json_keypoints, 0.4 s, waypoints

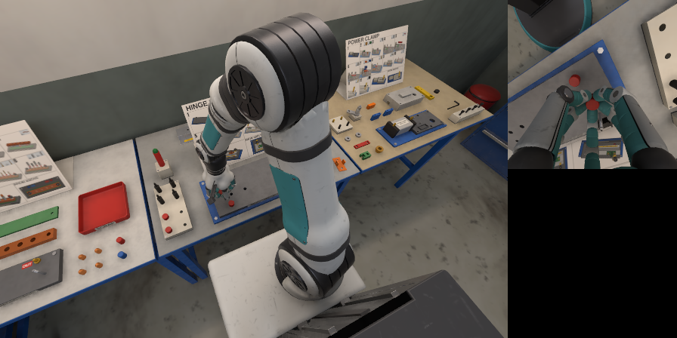R 422 109 95, 0 1 -100, 99 12 0, 17, tips 0 -16 146, 15 -5 146, 10 14 146, -10 13 146, -15 -5 147. Base. Head -23 55. Camera 7 159 825, 52 -23 -82, -40 -92 0
{"arm": {"points": [422.2, 107.9, 215.3, 403.5, 107.0, 95.3, 440.2, 111.4, 95.2], "thumb": [0.0, -15.9, 146.2], "index": [15.3, -5.4, 146.3], "middle": [9.8, 13.8, 146.5], "ring": [-10.0, 13.4, 146.0], "little": [-15.2, -5.2, 146.7]}, "base": [0.0, 0.0, 0.000], "head": [-0.409, 0.968]}

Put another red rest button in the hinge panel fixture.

{"arm": {"points": [407.0, -41.9, 212.0, 395.5, -43.2, 92.0, 417.9, -40.6, 91.9], "thumb": [0.0, -7.6, 141.4], "index": [3.6, -1.4, 139.5], "middle": [2.5, 3.5, 139.5], "ring": [-2.9, 3.7, 139.4], "little": [-2.3, -0.7, 139.0]}, "base": [-0.2, -0.2, 0.001]}
